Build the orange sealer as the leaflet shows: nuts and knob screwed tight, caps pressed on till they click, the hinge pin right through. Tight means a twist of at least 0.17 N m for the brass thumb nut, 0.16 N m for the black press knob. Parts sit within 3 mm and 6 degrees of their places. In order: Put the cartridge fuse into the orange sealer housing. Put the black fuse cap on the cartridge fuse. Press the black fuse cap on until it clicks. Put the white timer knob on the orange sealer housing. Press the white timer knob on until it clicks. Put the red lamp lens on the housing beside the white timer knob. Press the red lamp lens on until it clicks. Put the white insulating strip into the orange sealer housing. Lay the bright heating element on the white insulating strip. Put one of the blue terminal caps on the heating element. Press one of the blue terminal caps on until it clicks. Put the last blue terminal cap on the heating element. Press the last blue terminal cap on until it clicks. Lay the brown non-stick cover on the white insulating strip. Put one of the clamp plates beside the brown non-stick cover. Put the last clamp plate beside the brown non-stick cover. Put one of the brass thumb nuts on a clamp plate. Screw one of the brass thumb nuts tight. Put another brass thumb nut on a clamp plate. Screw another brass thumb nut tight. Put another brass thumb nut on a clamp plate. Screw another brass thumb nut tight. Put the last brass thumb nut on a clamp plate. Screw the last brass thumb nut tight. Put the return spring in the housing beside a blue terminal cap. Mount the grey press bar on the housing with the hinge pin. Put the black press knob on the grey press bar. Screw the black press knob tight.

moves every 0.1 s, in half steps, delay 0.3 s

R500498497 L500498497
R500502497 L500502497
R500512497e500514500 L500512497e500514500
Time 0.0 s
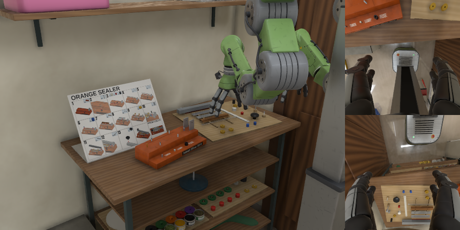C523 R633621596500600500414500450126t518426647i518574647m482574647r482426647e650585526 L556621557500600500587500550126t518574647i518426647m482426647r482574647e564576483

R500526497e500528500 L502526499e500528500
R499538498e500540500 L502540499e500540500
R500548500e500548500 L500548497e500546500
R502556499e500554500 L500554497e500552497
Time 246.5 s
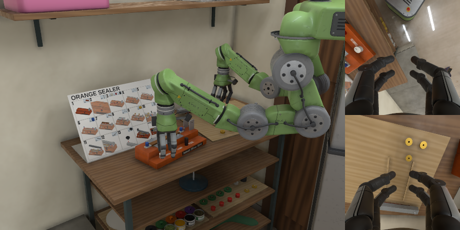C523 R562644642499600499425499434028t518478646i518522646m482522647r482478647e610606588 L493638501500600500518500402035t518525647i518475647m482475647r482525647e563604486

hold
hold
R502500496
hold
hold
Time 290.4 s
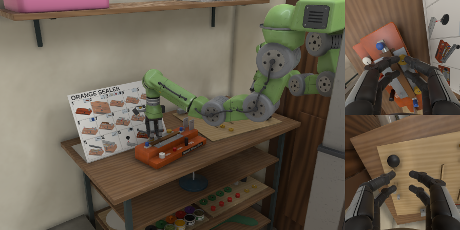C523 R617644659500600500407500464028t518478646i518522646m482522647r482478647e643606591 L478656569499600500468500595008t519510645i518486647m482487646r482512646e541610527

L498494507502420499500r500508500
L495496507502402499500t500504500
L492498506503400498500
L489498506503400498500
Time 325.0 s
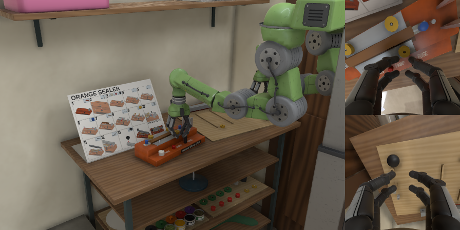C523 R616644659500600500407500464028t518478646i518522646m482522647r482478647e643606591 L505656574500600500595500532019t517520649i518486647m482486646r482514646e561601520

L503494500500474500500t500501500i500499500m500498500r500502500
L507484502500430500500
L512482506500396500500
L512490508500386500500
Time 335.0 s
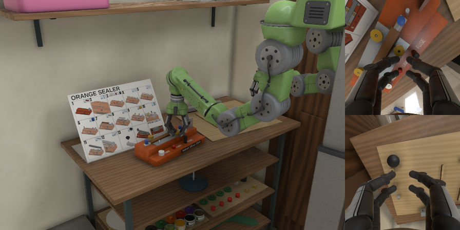C523 R617644659500600500407500464028t518478646i518522646m482522647r482478647e643606591 L504654574500600500599500486014t518515646i518485646m482485647r482516647e556620524

L500502500501508502500i500502499m500502499r500498499
L500510500501518502500t500496498i500507497m500507497r500492497
L494512499500546500500t500499500i500503499m500502499r500498499
L491506502500584500500t500497499i500507498m500505498r500495498
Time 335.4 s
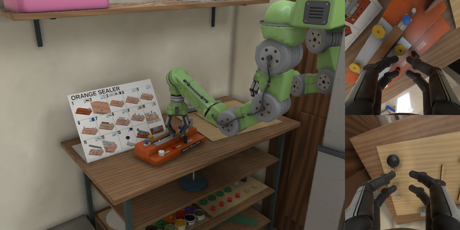C523 R616644659500600500407500464028t518478646i518522646m482522647r482478647e643606591 L504655574500600500600500492016t518515646i518484647m482485647r482516647e556620524

L491502505500612500500t500495498i500511496m500508497r500492497
L495502509500624500500t500493497i500513495m500510496r500490496
L500502516499626498500
L509504521499626498500t500505503i500498502m500492504r500507504
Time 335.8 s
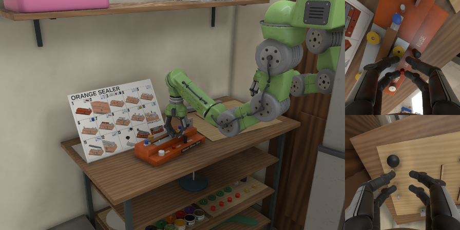C523 R616644658500600500407500464028t518478646i518522646m482522647r482478647e643606591 L502656574500600500592500460011t518513646i518486646m482489645r482512645e555620524

L515502522499628498500i500493504
L509500518500626500500i500487506m500493503r500507503
L508502517500626500500i500485507
L508504514500626500500i500485506
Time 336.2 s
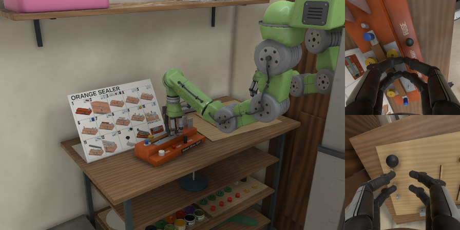C523 R616644658500600500407500464028t518478646i518522646m482522647r482478647e643606591 L499656576500600500528500404000t518509644i518496642m482493644r482507644e554616526

L509502511500624500500i500486504
L515502509499624498500m500496501
L524500504500626500500i500499500m500491503
L527500499500626500500i500505498m500489504
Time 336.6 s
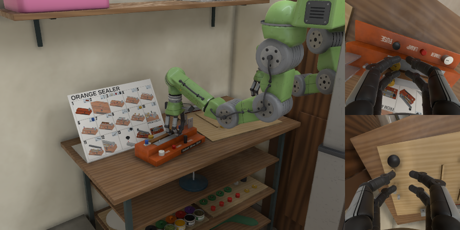C523 R617644659500600500407500464028t518478646i518522646m482522647r482478647e643606591 L501656579499600500443500418011t518514647i518487647m482490645r482514647e554613527

L528500493500624500500i500507498m500484506
L523504487499624498500m500482506
L516502488499626498500i500503499m500491503
L513504487499624498500m500501500r500494499
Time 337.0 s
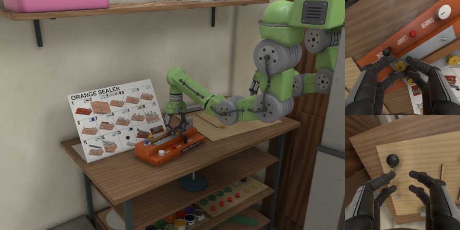C523 R616644659500600500407500464028t518478646i518522646m482522647r482478647e643606590 L503656582499600501400499493018t518514647i518480649m482497642r482514647e556610527

L512502486500624500500m500505499r500492498
L510500484500624500500
L510500484500624500500m500503499r500499499
L511500488500624497500m500501499r500501500
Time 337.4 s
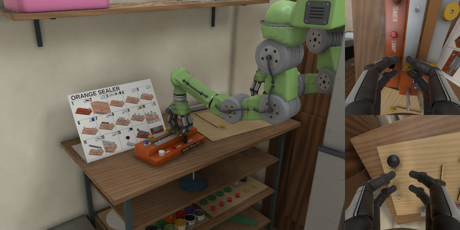C523 R616644658500600500407500464028t518478646i518522646m482522647r482478647e643606591 L507657580500600500431500573013t519514647i518485647m482481648r482517648e559607524

L513500490500624497500t497504501
L505500491500626500500t498509503
L498502491500626500500t498513505
L493500495500626500500t499515506
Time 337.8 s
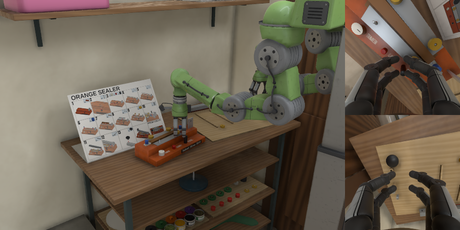C523 R616644658500600500407500464028t518478646i518522646m482522647r482478647e643606591 L506657576500600500512500599005t520507644i518486647m482486647r482513646e561604521

L492500496500598500500t500516506
L496500498500550500500t500511503
L499498498500514500500t501499500
L500498497t501494498
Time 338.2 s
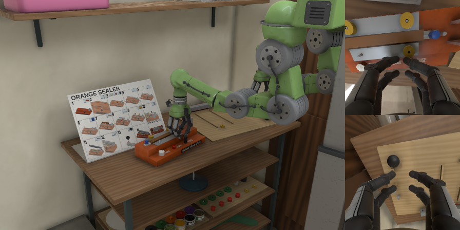C523 R617644658500600500407500464028t518478646i518522646m482522647r482478647e643606591 L506657574500600500585500553011t517512646i518486647m482486646r482514646e561600520

L500498497500500500500t501493498
L500498497
hold
L503494500500474500500t500501500i500499500m500498500r500502500
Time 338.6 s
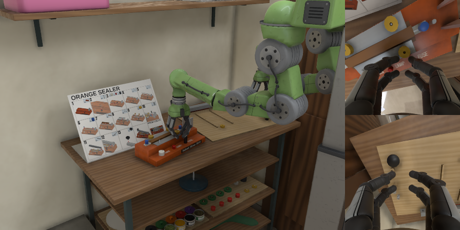C523 R616644659500600500407500464028t518478646i518522646m482522647r482478647e643606591 L505657574500600500595500533017t518518648i518486647m482486646r482514646e561599520

L510486503500430500500
L512482506500396500500
L510488510500382500500
L507496512500382500500
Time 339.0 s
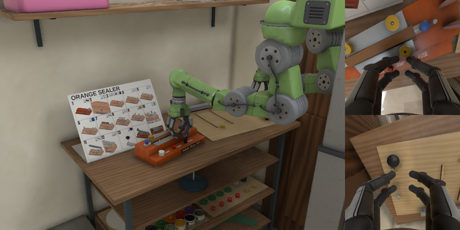C523 R616644659500600500407500464028t518478646i518522646m482522647r482478647e643606591 L505656574500600500592500538013t518515647i518485647m482486646r482514646e561599520

L500498513498382501500t502498499
L491498515500380503500t502497499
L483500514500380503500
L477500510500378503500t504497499
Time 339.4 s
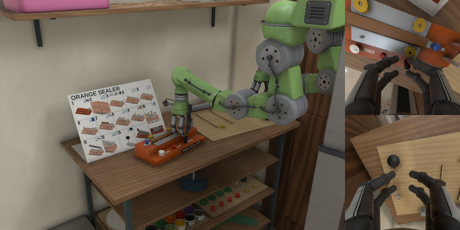C523 R617644658500600500407500464028t518478646i518522646m482522647r482478647e643606591 L509654576501600500539500592017t516518647i518485647m482484646r482516646e561602521

L479500509501378502500t505502500
L489500509500380500500t502501500
L492500506500382500500t501502501
L492496503500382500500t499502501
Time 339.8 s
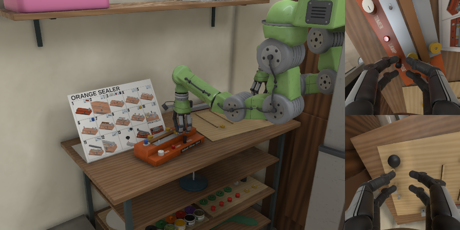C523 R617644659500600500407500464028t518478646i518522646m482522647r482478647e643606591 L508654579500600500456500590013t517514646i518485647m482484646r482516646e559606524

L487498500498382501500
L481498495498382501500
L479496486498380501500r500504501
L486498486500382500500
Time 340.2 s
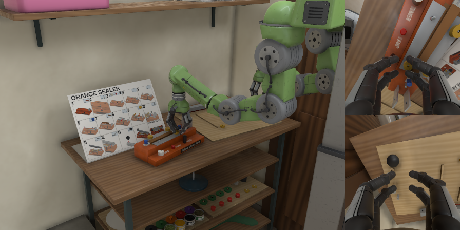C523 R616644659500600500407500464028t518478646i518522646m482522647r482478647e643606591 L506655581501600500404501526015t519515646i518485647m482484646r482514646e557610526

L488500489501382502500
L491500489500382500500
L493500485500382500500m500506499
L498500484500382500500
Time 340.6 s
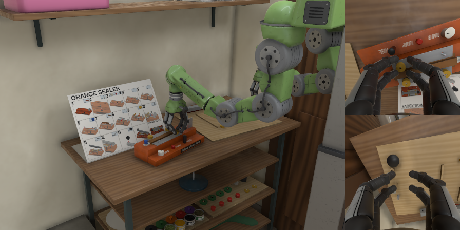C523 R616644658500600500407500464028t518478646i518522646m482522647r482478647e643606591 L502654580500600500417500445016t519516646i518485647m482482647r482516646e554613527

L499498483500382500500m500502500
L500496484500382500500
L504500486500382500500m500499500
L507502487500384500500
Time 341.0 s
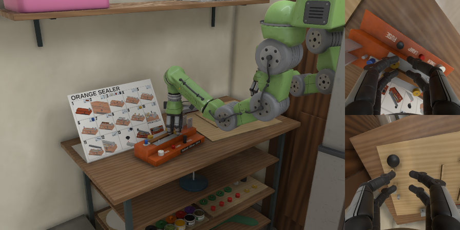C523 R616644659500600500407500464028t518478646i518522646m482522647r482478647e643606591 L501655578500600500487500401014t519516647i518486646m482485647r482516647e554617527

L510504487500384500500i500498501
L510504490499408498500i500497501
L507504492499452498500
L502504496i500495502
